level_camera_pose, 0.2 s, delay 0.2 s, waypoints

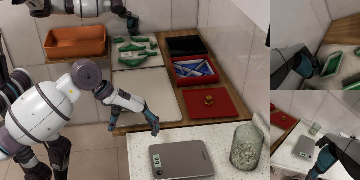R -49 661 717, 0 100 0, 99 0 -10, 119, tips 21 -14 152, 30 130 154, 6 130 155. L -64 823 1824, 0 100 0, -61 0 -79, 1, tips 21 -43 153, 24 -74 155, 8 -54 93. Base. Camera 864, -4 58 81, 100 6 0
R488665429500600500599500490119t500500500i500500500m500500500 L484706706500600500439500421001t500500500i500500500m500500500 B500500500

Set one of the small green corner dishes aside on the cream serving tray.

L484708706500600500439500421000t500494500i501506500
